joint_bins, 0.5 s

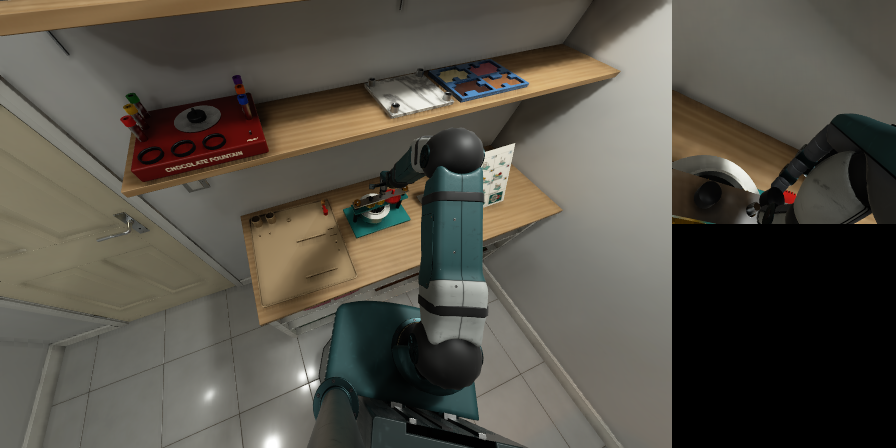R joints -7 52 96 -5 0, 678 94 201, 0 0 -100, 99 12 0, 5, tips 15 32 125, 16 61 126, 7 45 63. Torso joints 886. Base. Head 10 58. Camera 8 185 963, 52 9 -85, 17 -99 0

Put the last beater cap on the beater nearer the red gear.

128 133 125 126 128 0 128 128 128 128 128 128 128 128 128 128 128 128 128 128 128
